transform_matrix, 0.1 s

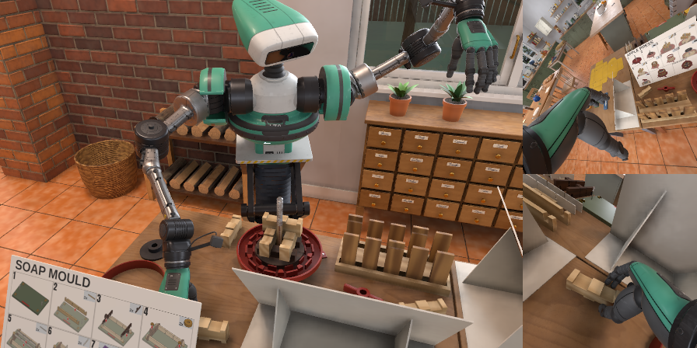R 715 -230 837, 6 20 -98, 97 -23 1, 40, tips 15 19 124, 24 74 126, 6 74 125, -10 40 66, -21 39 60. L 413 431 1305, 0 0 -100, -100 0 0, 96, tips 15 12 123, 21 -106 124, 4 -106 125, -13 -107 122, -28 -104 102. Base. Camera 1321 -72 1598, -86 2 -51, 3 100 -2
right matrix: 0.224 0.973 0.055 0.715 0.951 -0.230 0.204 -0.230 0.212 0.007 -0.977 0.837; gripper: 0.040; thumb: 0.015 0.019 0.124; index: 0.024 0.074 0.126; middle: 0.006 0.074 0.125; ring: -0.010 0.040 0.066; little: -0.021 0.039 0.060
left matrix: -0.001 -1.000 0.001 0.413 -1.000 0.001 0.001 0.431 -0.001 -0.001 -1.000 1.305; gripper: 0.096; thumb: 0.015 0.012 0.123; index: 0.021 -0.106 0.124; middle: 0.004 -0.106 0.125; ring: -0.013 -0.107 0.122; little: -0.028 -0.104 0.102
base: 0.000 0.000 0.000

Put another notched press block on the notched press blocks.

right matrix: 0.224 0.973 0.055 0.715 0.951 -0.231 0.204 -0.230 0.212 0.007 -0.977 0.837; gripper: 0.029; thumb: 0.015 0.024 0.124; index: 0.024 0.068 0.126; middle: 0.006 0.069 0.125
left matrix: -0.001 -1.000 0.001 0.413 -1.000 0.001 0.000 0.431 0.000 -0.001 -1.000 1.305
